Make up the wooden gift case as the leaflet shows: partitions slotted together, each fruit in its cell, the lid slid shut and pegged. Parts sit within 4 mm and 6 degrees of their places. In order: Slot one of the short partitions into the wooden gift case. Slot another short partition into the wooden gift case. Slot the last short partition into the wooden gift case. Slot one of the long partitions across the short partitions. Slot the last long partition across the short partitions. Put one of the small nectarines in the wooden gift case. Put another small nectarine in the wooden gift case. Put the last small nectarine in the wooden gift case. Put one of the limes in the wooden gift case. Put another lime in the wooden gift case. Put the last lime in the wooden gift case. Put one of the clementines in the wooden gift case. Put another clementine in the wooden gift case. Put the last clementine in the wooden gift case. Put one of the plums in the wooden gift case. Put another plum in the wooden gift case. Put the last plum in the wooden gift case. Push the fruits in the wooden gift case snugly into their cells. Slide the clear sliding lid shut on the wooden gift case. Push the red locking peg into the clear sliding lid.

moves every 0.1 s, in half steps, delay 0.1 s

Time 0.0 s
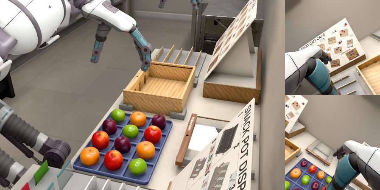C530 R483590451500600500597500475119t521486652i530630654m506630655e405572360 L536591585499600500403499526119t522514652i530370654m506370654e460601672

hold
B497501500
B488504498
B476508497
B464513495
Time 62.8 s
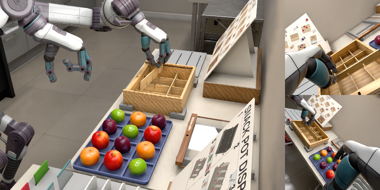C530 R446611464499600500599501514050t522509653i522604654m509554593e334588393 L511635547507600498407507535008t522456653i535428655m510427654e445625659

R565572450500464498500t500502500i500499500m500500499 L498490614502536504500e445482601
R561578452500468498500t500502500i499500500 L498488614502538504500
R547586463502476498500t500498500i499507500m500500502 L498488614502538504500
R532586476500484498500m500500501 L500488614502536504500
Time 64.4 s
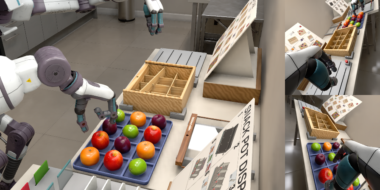C530 R465641452500600500589500546043t522514653i521602654m509554593e339602394 L510627613499600500455500589015t522460653i534424655m509424654e418613700

R498546500
R498550500
R498544502500498498500
R498530502
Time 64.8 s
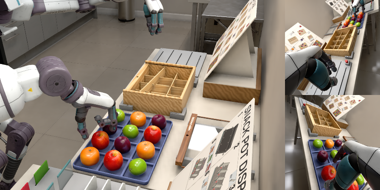C530 R465650452499600500589500546043t522514653i521602654m509554593e338605394 L510627613499600500455500589015t522460653i534424655m509424654e418613700

R500516500500500500500
R500504500
hold
hold
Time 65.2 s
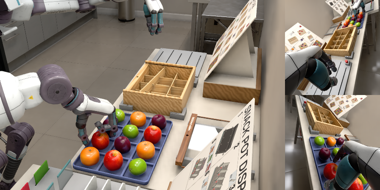C530 R464654452500600500589500546043t522514653i521602654m509554593e338606394 L510627613499600500455500589015t522460653i534424655m509424654e418613700

Rt500502500i500498500
Rt500505500i500495500
Rt500505500i500495500
Rt500505500i500495500
Rt500504500i500495500
Rt500504500i501495500
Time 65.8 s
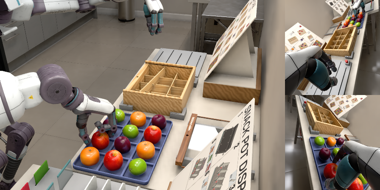C530 R464654452500600500589500546035t522520653i521596654m509554593e338606394 L510627613499600500455500589015t522460653i534424655m509424654e418613700

Rt500503500i501496500
Rt500504500i500501500
Rt500501500i500498500
Rt500505499i500493499m500500498
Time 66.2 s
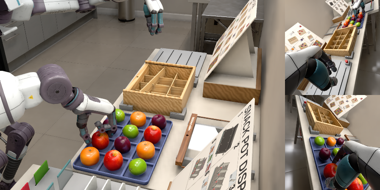C530 R464653452500600500589500546031t521523653i522594655m509554593e338606394 L510627613499600500455500589015t522460653i534424655m509424654e418613700

Rt501509499i501488499m500499496
Rt501510498
Rt501512498i502488498m500500496
Rt501513498m500500496
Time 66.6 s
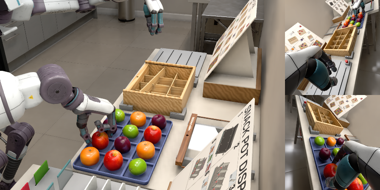C530 R464654452500600500589500546028t522524653i522591655m509553589e338606394 L510627613499600500455500589015t522460653i534424655m509424654e418613700

Ri502488498m500500496
Rm500500496
Rm500500496
hold
